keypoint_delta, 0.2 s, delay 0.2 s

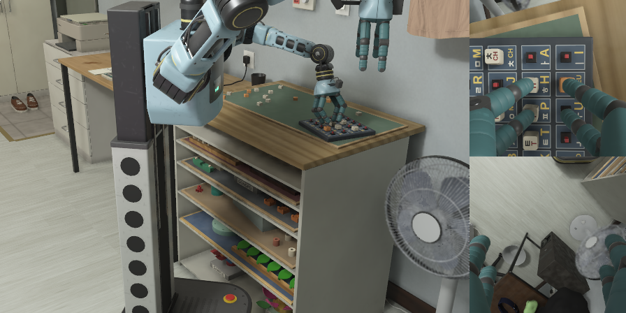R 289 239 1113, 0 100 0, 15 0 99, 112, tips 19 -66 131, 19 66 131, -19 66 131, -19 -66 131. L 333 577 1710, 15 94 -30, -92 3 -39, 28, tips 19 22 131, 19 -22 131, -19 -22 129, -19 22 131. Base. Camera 636, 0 39 92, 100 -1 0

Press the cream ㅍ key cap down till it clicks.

R502500501499500500499500500 L501502502496498496496500496t500500500i500500500m500500503r500501500 B500500500
